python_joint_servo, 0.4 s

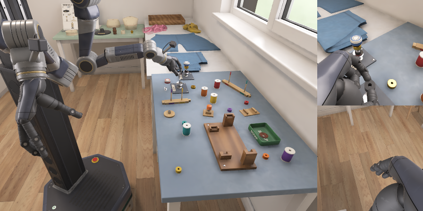R joints -76 39 86 140 -54 -97 64, 347 -274 254, 52 20 -83, -15 -94 -32, 96, tips 15 -12 123, 21 106 124, 4 106 125, -13 107 122, -28 104 102. L joints 3 -6 23 103 -26 -56 88, 416 456 90, 57 5 -82, 10 -100 0, 7, tips 17 -31 106, 18 -61 108, 6 -45 62, -10 -43 56, -22 -42 51. Torso joints 652. Base. Camera 713 -522 591, -33 75 -57, 92 40 -1
right.servo_j([-1.332, 0.678, 1.507, 2.451, -0.949, -1.695, 1.109])
right.gripper.move(0.096)
right.move_thumb(0.015, -0.012, 0.123)
right.move_index(0.021, 0.106, 0.124)
right.move_middle(0.004, 0.106, 0.125)
right.move_ring(-0.013, 0.107, 0.122)
right.move_little(-0.028, 0.104, 0.102)
left.servo_j([0.057, -0.108, 0.410, 1.791, -0.459, -0.979, 1.544])
left.gripper.move(0.007)
left.move_thumb(0.017, -0.031, 0.106)
left.move_index(0.018, -0.061, 0.108)
left.move_middle(0.006, -0.045, 0.062)
left.move_ring(-0.010, -0.043, 0.056)
left.move_little(-0.022, -0.042, 0.051)
torso.move(0.652)
base.move(0.000, 0.000, 0.000)

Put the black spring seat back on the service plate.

right.servo_j([-1.332, 0.678, 1.507, 2.450, -0.949, -1.695, 1.110])
left.servo_j([0.057, -0.112, 0.407, 1.777, -0.466, -0.965, 1.558])
left.gripper.move(0.000)
left.move_thumb(0.017, -0.036, 0.104)
left.move_index(0.019, -0.054, 0.105)
left.move_middle(0.006, -0.045, 0.063)
left.move_ring(-0.010, -0.044, 0.056)
left.move_little(-0.021, -0.041, 0.051)
